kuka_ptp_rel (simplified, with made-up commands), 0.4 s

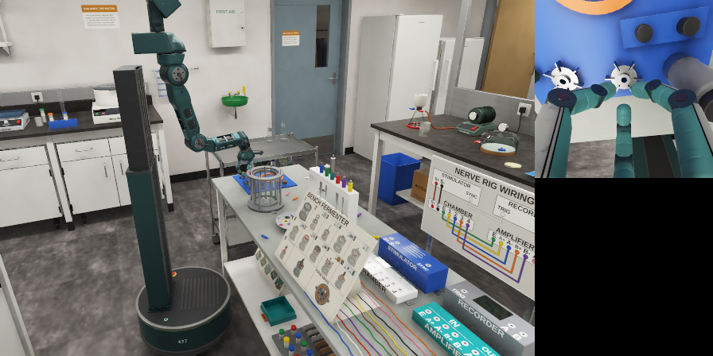R joints -27 6 84 28 -61 133, 405 217 71, -1 0 -100, -40 -92 1, 22, tips 0 -19 152, 17 10 153, -17 10 152. Torso joints 836. Base. Camera 252 -1790 875, 12 92 -38, 99 -14 -2

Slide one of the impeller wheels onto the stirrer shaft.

PTP_REL {A1 0.04, A2 0.16, A3 -1.40, A4 0.37, A5 1.18, A6 -0.63}
GRIP(22.1)
